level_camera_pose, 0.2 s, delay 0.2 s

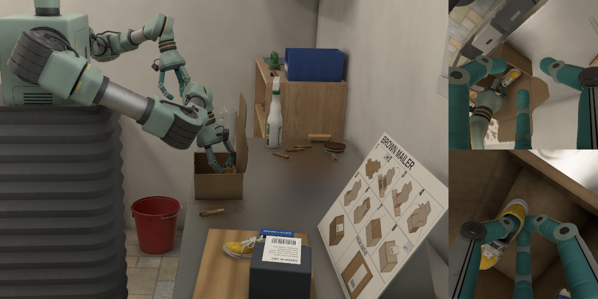R 5 540 1509, 33 93 -13, -94 32 -9, 1, tips 0 -12 146, 6 3 146, -7 4 145. L -148 362 1792, 26 94 -23, 23 17 96, 46, tips 0 31 147, 27 -15 146, -27 -16 147. Base. Camera 1487, 1 30 95, 100 -2 0
R501635627533593487406532491001t500500500i500500500m500500500 L463590698526594477523517596046t500500500i500500500m500500500 B500500500

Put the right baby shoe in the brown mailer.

R502643627533593487406533491000t500515492i492489493m507488493 L463590698526594477523517596045
